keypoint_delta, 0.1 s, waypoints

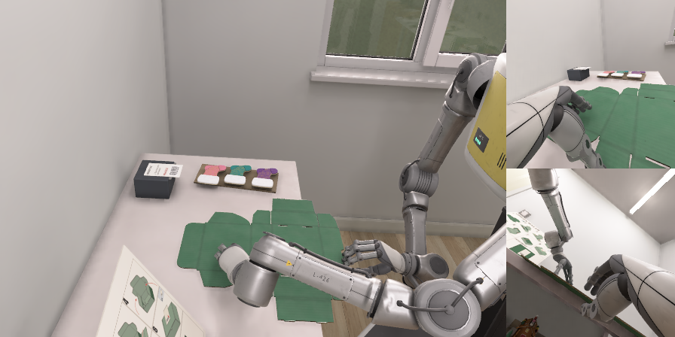R 311 794 792, -91 42 1, -42 -91 0, 24, tips 15 30 134, 25 71 135, 7 70 136, -11 71 131. L 27 765 744, 24 85 48, 68 21 -70, 104, tips 9 10 133, 24 -108 136, 6 -112 135, -11 -113 131. Base. Camera 1598, 3 53 85, 100 -6 0

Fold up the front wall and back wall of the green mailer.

R489499501499497499502506499i500500500m500500499 L503504501498502498496504497t500500500i500495498m500500500 B500500500
